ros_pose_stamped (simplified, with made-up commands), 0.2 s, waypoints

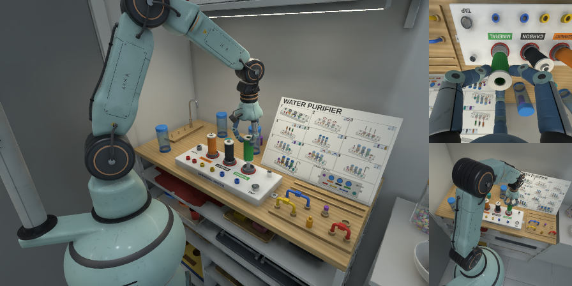R 158 -428 176, 1 -1 -100, 98 20 1, 33, tips 0 -25 146, 20 12 146, -21 12 146. Base. Camera -599 -226 591, 87 -9 -48, -13 -99 -5
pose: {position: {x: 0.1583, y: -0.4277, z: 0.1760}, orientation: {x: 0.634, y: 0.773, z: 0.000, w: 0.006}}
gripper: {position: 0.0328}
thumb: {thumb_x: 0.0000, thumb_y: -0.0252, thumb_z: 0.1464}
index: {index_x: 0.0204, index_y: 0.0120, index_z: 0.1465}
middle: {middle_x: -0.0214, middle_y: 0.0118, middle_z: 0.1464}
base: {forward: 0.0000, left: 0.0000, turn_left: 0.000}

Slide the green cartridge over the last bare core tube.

pose: {position: {x: 0.1578, y: -0.4280, z: 0.1506}, orientation: {x: 0.634, y: 0.773, z: 0.000, w: 0.007}}
gripper: {position: 0.0179}
thumb: {thumb_x: 0.0000, thumb_y: -0.0132, thumb_z: 0.1416}
index: {index_x: 0.0037, index_y: 0.0035, index_z: 0.1385}
middle: {middle_x: -0.0060, middle_y: 0.0022, middle_z: 0.1393}
base: {forward: 0.0002, left: 0.0000, turn_left: 0.000}
